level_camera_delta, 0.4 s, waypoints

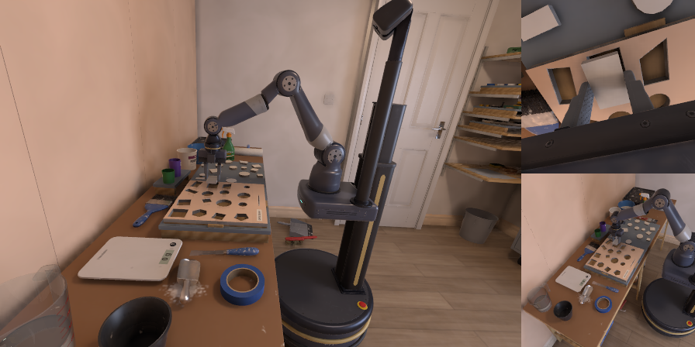R -183 378 971, -1 100 0, 100 1 3, 41. Base. Camera 484, 2 34 94, 100 -7 0

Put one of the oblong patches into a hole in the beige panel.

R500514496500500500494 B500500500
